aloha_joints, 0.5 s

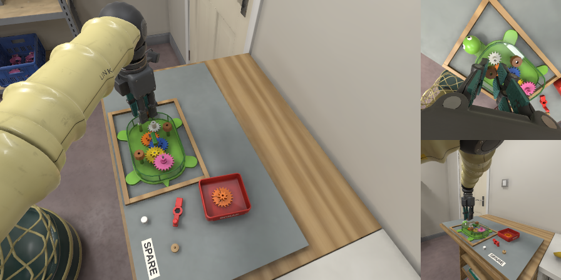R joints 123 34 64 99 -65 -80 -139, 749 -105 108, 1 0 -100, 28 -96 0, 21. Torso joints 462. Camera 668 -559 594, 32 49 -81, 88 -48 6
[2.144, 0.594, 1.123, 1.728, -1.133, -1.402, -2.433, 0.19, 0.462]

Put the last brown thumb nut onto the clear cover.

[2.109, 0.613, 1.164, 1.781, -1.161, -1.412, -2.813, 0.00, 0.462]
